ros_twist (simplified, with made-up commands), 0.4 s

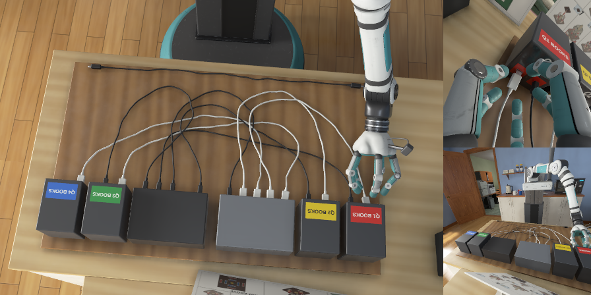R 715 390 73, 89 0 -45, -13 -95 -27, 52, tips 0 -34 147, 34 -11 147, 20 28 146, -20 27 146, -32 -11 147. Base. Camera 1075 31 1412, -31 -2 -95, -7 100 0

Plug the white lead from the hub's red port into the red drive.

twist: {linear: {x: -0.004, y: -0.001, z: -0.031}, angular: {x: 0.01, y: 0.09, z: -0.01}}
gripper: {position: 0.052}
thumb: {thumb_x: 0.000, thumb_y: 0.000, thumb_z: 0.000}
index: {index_x: 0.000, index_y: 0.000, index_z: 0.000}
middle: {middle_x: 0.000, middle_y: 0.000, middle_z: 0.000}
ring: {ring_x: 0.000, ring_y: 0.000, ring_z: 0.000}
little: {little_x: 0.000, little_y: 0.000, little_z: 0.000}
cmd_vel: {linear: {x: 0.000, y: 0.000}, angular: {z: 0.000}}
